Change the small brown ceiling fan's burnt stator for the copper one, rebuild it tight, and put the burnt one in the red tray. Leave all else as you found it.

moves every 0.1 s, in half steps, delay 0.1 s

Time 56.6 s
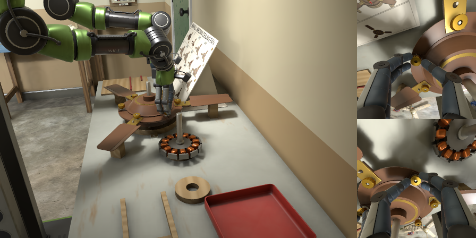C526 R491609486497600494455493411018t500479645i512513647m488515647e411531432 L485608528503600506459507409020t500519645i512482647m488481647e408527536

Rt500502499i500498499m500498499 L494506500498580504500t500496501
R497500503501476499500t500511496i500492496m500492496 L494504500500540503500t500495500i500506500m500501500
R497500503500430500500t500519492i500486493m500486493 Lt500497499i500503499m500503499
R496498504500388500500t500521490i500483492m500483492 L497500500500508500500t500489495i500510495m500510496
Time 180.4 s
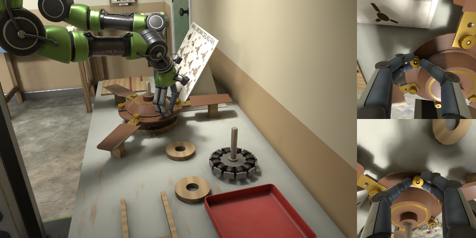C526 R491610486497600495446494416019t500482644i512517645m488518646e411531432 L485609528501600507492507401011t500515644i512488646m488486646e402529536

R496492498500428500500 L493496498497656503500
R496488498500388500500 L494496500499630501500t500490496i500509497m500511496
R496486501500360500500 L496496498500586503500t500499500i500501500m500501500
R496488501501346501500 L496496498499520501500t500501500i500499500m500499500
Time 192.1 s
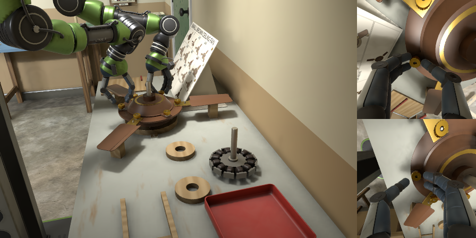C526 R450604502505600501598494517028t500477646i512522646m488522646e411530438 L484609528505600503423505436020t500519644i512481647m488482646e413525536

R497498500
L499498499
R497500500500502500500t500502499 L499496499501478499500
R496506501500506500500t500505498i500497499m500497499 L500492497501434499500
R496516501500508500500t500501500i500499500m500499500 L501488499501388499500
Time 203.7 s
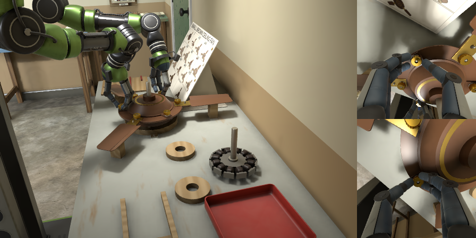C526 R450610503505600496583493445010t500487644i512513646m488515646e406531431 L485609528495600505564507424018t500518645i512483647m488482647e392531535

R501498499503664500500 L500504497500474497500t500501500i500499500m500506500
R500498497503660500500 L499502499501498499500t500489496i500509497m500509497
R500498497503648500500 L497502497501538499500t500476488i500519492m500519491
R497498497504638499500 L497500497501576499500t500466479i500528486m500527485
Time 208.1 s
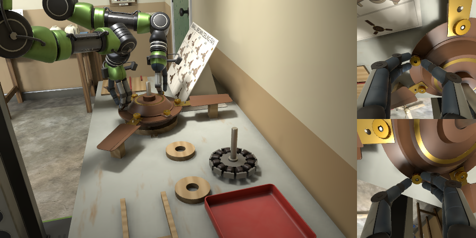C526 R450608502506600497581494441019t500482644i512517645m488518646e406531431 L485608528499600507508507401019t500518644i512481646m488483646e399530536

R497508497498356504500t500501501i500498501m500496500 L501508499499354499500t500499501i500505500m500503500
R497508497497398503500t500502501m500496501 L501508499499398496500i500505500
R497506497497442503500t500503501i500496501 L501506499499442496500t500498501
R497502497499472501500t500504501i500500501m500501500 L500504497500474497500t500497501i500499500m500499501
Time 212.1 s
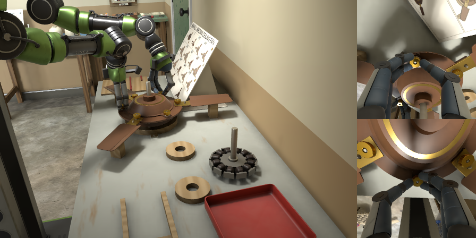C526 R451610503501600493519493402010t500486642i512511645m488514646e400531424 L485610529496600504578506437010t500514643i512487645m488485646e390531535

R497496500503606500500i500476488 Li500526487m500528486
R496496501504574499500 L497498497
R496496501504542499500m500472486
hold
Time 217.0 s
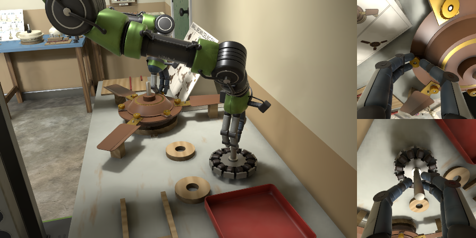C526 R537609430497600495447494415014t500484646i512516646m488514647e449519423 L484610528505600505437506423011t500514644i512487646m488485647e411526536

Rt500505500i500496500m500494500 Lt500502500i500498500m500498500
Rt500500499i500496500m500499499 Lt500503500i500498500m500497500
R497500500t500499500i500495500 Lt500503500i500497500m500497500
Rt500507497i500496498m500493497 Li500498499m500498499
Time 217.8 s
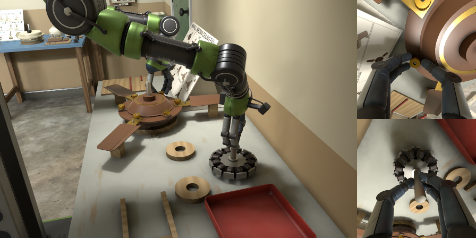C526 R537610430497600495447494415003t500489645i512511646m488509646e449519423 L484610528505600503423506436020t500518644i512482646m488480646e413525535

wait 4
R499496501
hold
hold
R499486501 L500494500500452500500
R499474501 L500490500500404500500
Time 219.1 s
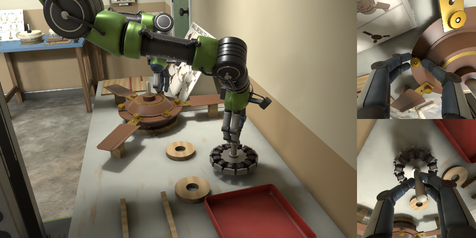C526 R537603429497600496446495416003t500490644i512511646m488508647e446521423 L485608528500600507491507401020t500518644i512482646m488480646e402529536

R501428434499530501500m500477488 L497502500497336497500t500502501i500498501
R503450412497540503500t500526484 L500508500497344497500t500498501i500503500m500503500
R505470400497546503500 L500510500499384496500m500504501
R507480396497548503500 L501508499499430496500t500496500i500505500
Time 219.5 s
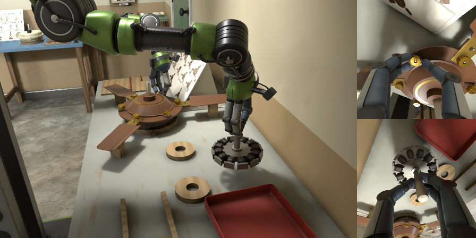C526 R537595418495600496432494427002t500490644i512511646m488508647e444522420 L485609528495600505567507426018t500518645i512482646m488482646e392531535

R506482394496548501500 L500504500500466497500t500496500i500499500m500504500
R504482395496548501500 L497502500500492497500t500496500m500500499
R504482395496548501500 L496500501501542499500t500496500
R503482394497548503500 L494500500500596500500t500495498i500506498m500507498
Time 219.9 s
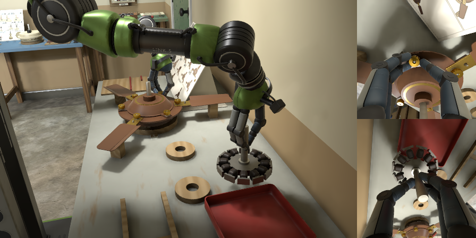C526 R539594401493600496416492447002t500490644i512511646m488508647e445521416 L485610528496600504574506433016t500514646i512481647m488482647e390531535

R504482395497548503500 L493500501500638500500t500485493i500516495m500516495
R504482395497548503500 L493500501497658500500t500476486i500522491m500522491
R504492404496546501500 L493498501497664500500t500472483i500524490m500524489
R502502417496542501500 L494498503497666500500i500522490
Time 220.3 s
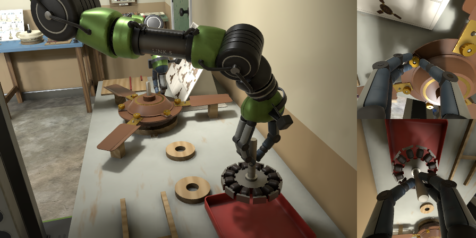C526 R540594385490600498405490470002t500490644i512511646m488508647e448518410 L485610528500600507507507401011t500512644i512484646m488485646e400529536

R499516441496530501500 L494496503497668500500
R498522466t500526485i500476487 L496496504497660503500t500480489i500516493m500519492
R498518486 L497496503497618503500t500493497i500505499m500507498
Lt500501500i500498500m500499500
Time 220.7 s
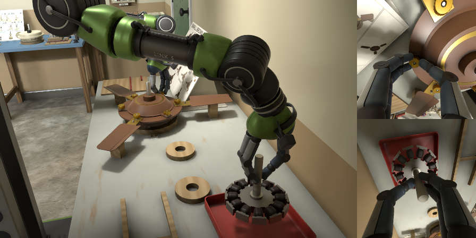C526 R540598377489599498402489483002t500490644i512511646m488508647e451516407 L484610528505600504431506427011t500514644i512485645m488484646e411526536

L499496501t500501500i500497500m500498500
Lt500502500i500496500m500497500
Li500496500
Lt500501499i500499500m500498499
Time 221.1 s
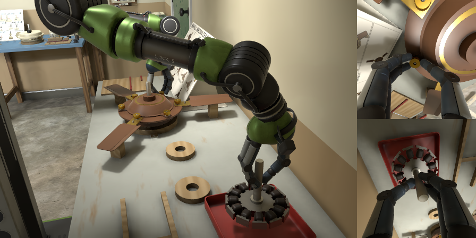C526 R540599377489599497402489483002t500490644i512511646m488508647e451515407 L484610528504600503423505436018t500517645i512481646m488481647e413525536

hold
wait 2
Ri500475486 Lt500501500
L496498504t500503501i500499501m500500501
R497486506 L494498505
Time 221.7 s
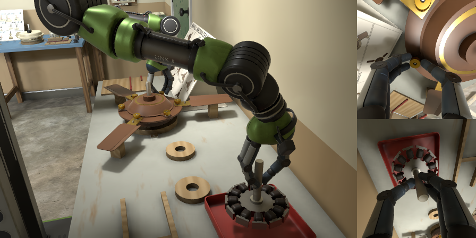C526 R540599377489599497402489483002t500490644i512511646m488508647e451516407 L484610528504600503423505436020t500518644i512481646m488479646e413525536

Lt500503502i500499501
Lt500503501
Lt500503501
hold
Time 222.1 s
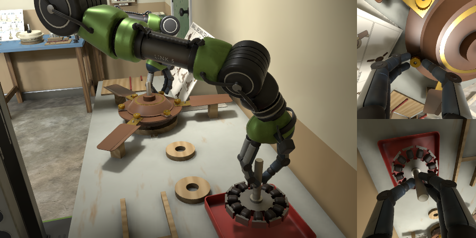C526 R540599377489599497402489483002t500490644i512511646m488508647e451516407 L484610528504600503423505436023t500520645i512480647m488480647e412525536

hold
L497496500501450499500t500503501
L499492499501402499500
L499488499500362500500
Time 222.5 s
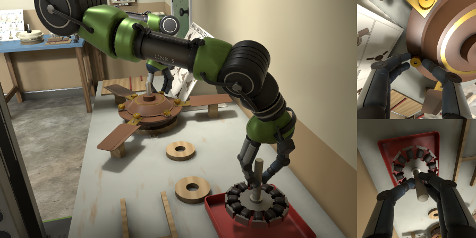C526 R540599377489599497402489483002t500490644i512511646m488508647e451516407 L484609529504600505435506424023t500520645i512480647m488480647e410526536

L500488497499346499500t500504501
L499492499499338499500
Rt500525486i500475485 L500496500499336499500
L499502501499334499500
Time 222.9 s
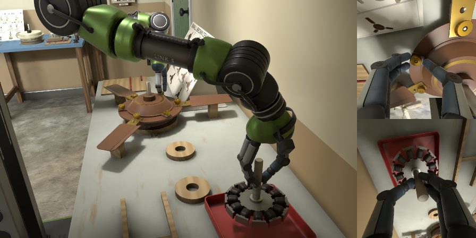C526 R540599377489599497402489483002t500490644i512511646m488508647e451516407 L485608528499600507512508401026t500523646i512480647m488480647e399529536

L501506501497344497500t500495500i500505500m500504500
L500506500496382496500t500494500m500505500
L500504500497428494500t500494500i500506500m500505500
L499502501499464496500t500494500i500503500m500505500
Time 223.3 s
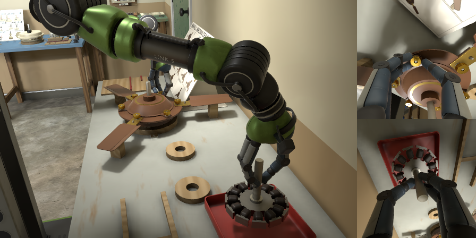C526 R540599377489599497402489483002t500490644i512511646m488508647e451516407 L485609528495600504572507431017t500518646i512484647m488484647e391531535

L499502501500492497500t500494500i500500499m500505500
L497500500500542500500t500493497i500506498m500505498
L494500500500594500500t500480490i500518493m500516493
L493500501500636500500t500469481i500528487m500525487
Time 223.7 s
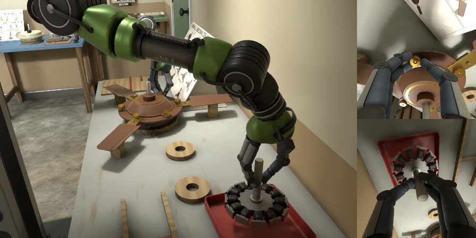C526 R540599377489599497402489483002t500490644i512511646m488508647e451516407 L485610528496600505564507423012t500515645i512485647m488486647e392531535

L493498501499656499500t500472484i500525489m500522490
L493498501497664500500m500522490
L494498503497668500500t500470482i500527487m500524488
L496496504496668501500t500468479i500530484m500526486
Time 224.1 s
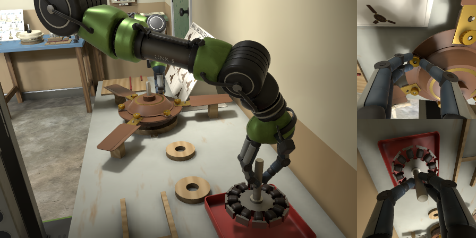C526 R540599377489599497402489483002t500490644i512511646m488508647e451516407 L484610528502600507486507401010t500514645i512485647m488487646e402529536

L496496504497660503500t500475486i500523490m500520491
L497496503497616503500t500491496i500508497m500507497
L499496501500560503500t500501500i500499500m500499500
L500492500499480501500t500502500i500498500m500498500
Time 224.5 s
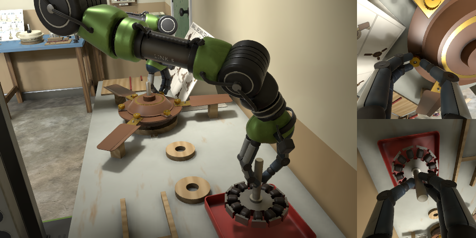C526 R540599378489599497402489483002t500490644i512511646m488508647e451516407 L484610529505600504426506433013t500515645i512484647m488486646e411526536

L501490499500414500500t500502500i500497500m500497500
L500486500500368500500t500503500i500496500m500497500
L500486500500348500500t500504500m500496500
Ri500474484m500478488 L499490501500340500500t500504500m500496500
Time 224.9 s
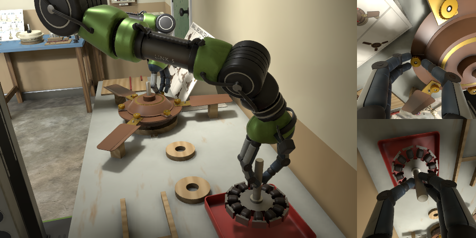C526 R540599377489599497402489483002t500490644i512511646m488508647e451516407 L485608528502600506471507405021t500519645i512480647m488482646e405528536

L499496501499338499500m500498500
L499502501499338499500t500501501
L499506501497346497500t500497501i500505500m500504500
L499508501499384496500t500496500i500506500m500505500
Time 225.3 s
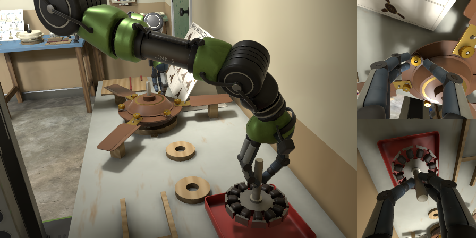C526 R540599377489599497402489483002t500490644i512511646m488508647e451516407 L485609528495600506553508415024t500521646i512480647m488480646e394530535

L499506501499430496500t500494500i500506500m500505500
L499504501499466496500t500494500i500506500m500505500
L499502501500492497500t500495500i500500499m500502500
L496502501500542500500t500494497i500507497m500505498
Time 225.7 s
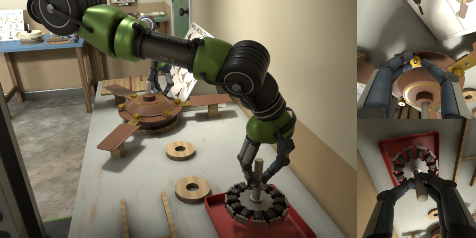C526 R540599377489599497402489483002t500490644i512511646m488508647e451516407 L485609528495600504576506436015t500516646i512484647m488484647e390531535

L494500500500594500500t500481490i500518492m500516493
L493500501500636500500t500471482i500527487m500525488
L493498501499658499500t500470482i500527487m500524488
L493498501497666500500t500468480i500529485m500525487
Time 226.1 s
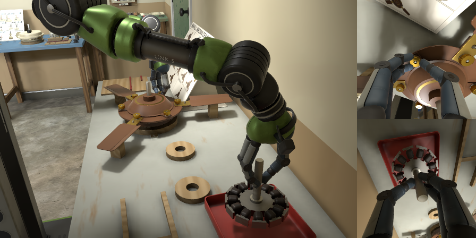C526 R540599377489599497402489483002t500490644i512511646m488508647e451516407 L484610528498600507530507405010t500514644i512485646m488488645e396530536

L494496503497668500500
L496496504496668501500m500524488
L496496504497660503500i500530485
L494496503497620503500
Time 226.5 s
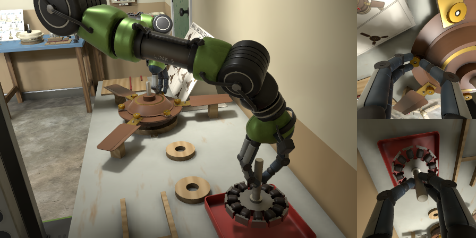C526 R540599377489599497402489483002t500490644i512511646m488508647e451516407 L484610528504600505446507416010t500514644i512486646m488488645e408527536

L499496501499572501500
Li500531484m500521489
R497488500
L500496497500506500500
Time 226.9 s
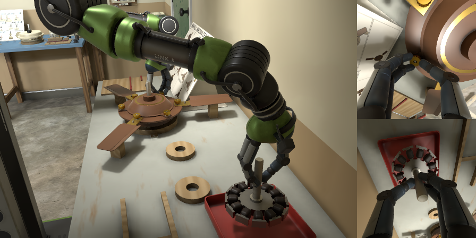C526 R540599378489599497402489483002t500490644i512511646m488508647e451516407 L483610529505600503423506436009t500513644i512484647m488490645e412526536

hold
R499490501t500524487 Lt500476487i500525488m500515492
R497500503 L501496499500502500500t500492497i500509497m500505498
R496510501 L501494499500500500500t500501500i500499500m500499500
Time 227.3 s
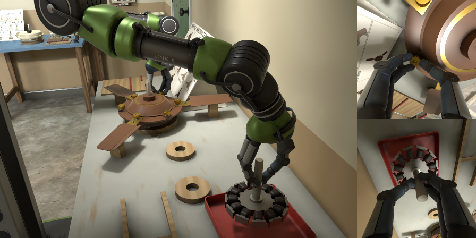C526 R540599377489599497402489483002t500490644i512511646m488508647e451515407 L483610529504600503423506437010t500514644i512483647m488490645e412526536

R496516501 L501484499t500502500i500499500m500498500
R497516500 L499466499500496500500t500500499i500501500m500500499
R497516500 L488438505500482500500t500501500i500500499m500500499
R497518500 L471414516499464501500t500506501i500494500m500493500
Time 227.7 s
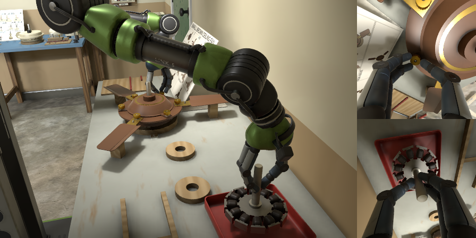C526 R540603377489599497402489483002t500490645i512511646m488508647e453514406 L484606528504600504424506435013t500516644i512482647m488487645e411526536

R497518500 L444408533497440500500t500517501i500485499m500482501
R497516500 L420410546496420501500t500524502i500479500m500475502
L404416556496404501500t500521501i500481500m500478501
L397418560494396503500
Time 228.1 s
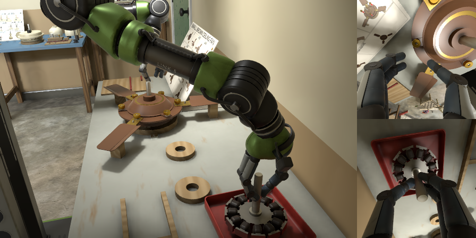C526 R540608377489599498402489483002t500490645i512511646m488508647e456512405 L475592534503600503452504412057t500538646i512463647m488464647e395530537

R499492501 L397422557494392503500m500493500
R499490501 L402426553494396503500
L418440544496414501500t500501500m500498500
L438454533496436501500
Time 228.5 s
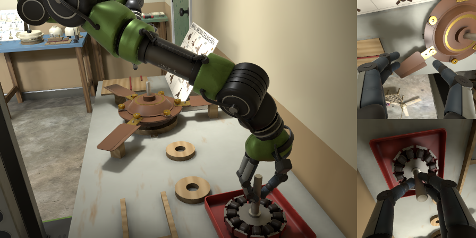C526 R540608377489599497402489483002t500490645i512511646m488508646e456511405 L460581542501600501504501400068t500543646i512458647m488458647e376531534

L462472521499460501500
L480486513
hold
hold
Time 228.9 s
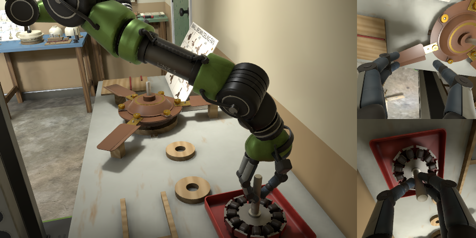C526 R540608377489599497402489483002t500490645i512511646m488508646e456511405 L456578544500600500521500402069t500544646i512458647m488457647e371531532

hold
hold
R496496501t500519491i500479488m500484492
Rt500507498i500493497m500494498
R497494503t500499500i500501500m500501500
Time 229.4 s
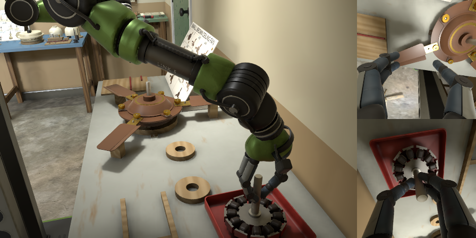C526 R540608377490599497402489483003t500489645i512511646m488508647e457511404 L456578544500600501522501402069t500544646i512458647m488457647e371531531

R496494504500500500500t500498500i500502500m500502500
Rt500497499i500502499m500503499
Rt500497499i500502499m500504499
R496498504t500488500i500512500m500516500
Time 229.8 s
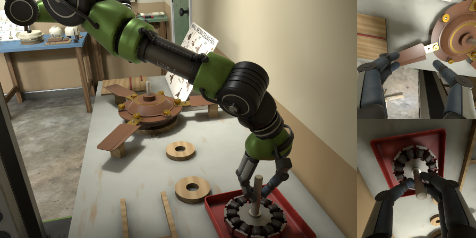C526 R540608377490599497402489483011t500486644i512515646m488511646e456511405 L456578544500600501522501402069t500544646i512458647m488457647e371531532

Rt500486501i500518500m500520500
Rt500488501i500516500m500514500
Ri500505500m500506500
Ri500498500
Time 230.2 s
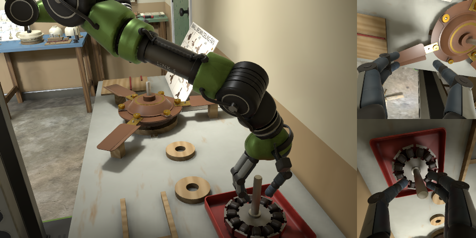C526 R540608377490599497402489483041t500472646i512532646m488529647e456512405 L456578544500600501522501402069t500544646i512458647m488457647e371531532

Rm500499500
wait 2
R499498501
R497500500
hold
